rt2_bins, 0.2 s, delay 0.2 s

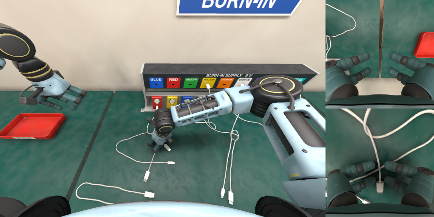R 352 12 -6, 7 7 -100, 70 -72 0, 15, tips 19 -16 108, 19 16 108, -19 17 108, -19 -16 108. L 400 347 211, 0 0 -100, -1 100 0, 34, tips 19 25 110, 19 -25 109, -19 -25 109, -19 25 110. Base. Head 0 50. Camera 130 2 524, 64 0 -77, 0 -100 0

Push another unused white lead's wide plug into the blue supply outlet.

0 128 128 130 128 128 128 239 128 130 128 128 126 128 128 126 128 128 130 128 128 128 128 128 128 128 178 128 128 128 128 128 128 128 128 128 128 128 128 128 128 128 128 128
